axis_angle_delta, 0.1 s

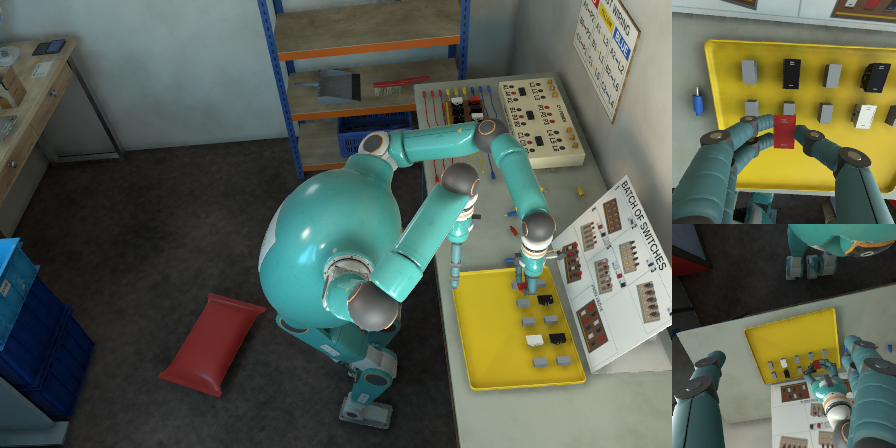R 320 -190 1153, 0 0 -100, 0 100 0, 126, tips 0 -75 146, 12 74 147, -12 74 147. L 504 -77 903, -1 0 -100, 18 -98 0, 17, tips 0 18 145, 12 -17 146, -12 -16 146. Base. Camera 315 -1017 2188, -20 64 -74, 98 17 -12

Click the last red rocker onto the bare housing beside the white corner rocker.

right position: 0.0 0.0 0.0
left position: -0.9 3.7 0.0; rotation: 0.99 0.17 0.00 1.1; gripper: 0.2; thumb: 0.0 -2.9 -1.6; index: 0.0 2.3 -1.1; middle: 0.0 2.4 -1.1
base: 0.0 0.0 0.0
